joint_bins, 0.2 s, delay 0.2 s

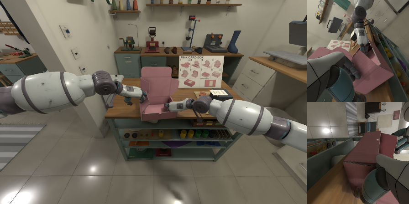R joints 89 55 -77 105 74 -21 -70, 800 -134 846, 79 11 -60, -13 99 1, 4, tips 18 45 152, 30 69 153, 6 70 150. L joints 113 55 -89 115 69 -40 -12, 735 111 942, 42 3 -91, -30 95 -11, 47, tips 21 -22 153, 30 -87 153, 6 -92 154. Torso joints 402. Base. Head 0 40. Camera 228 1 1364, 77 0 -64, 0 -100 0

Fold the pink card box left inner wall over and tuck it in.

128 128 128 128 127 128 129 0 128 128 128 128 128 128 128 128 128 124 121 126 121 123 130 123 103 128 127 128 128 133 128 128 130 128 128 128 128 128 128 128
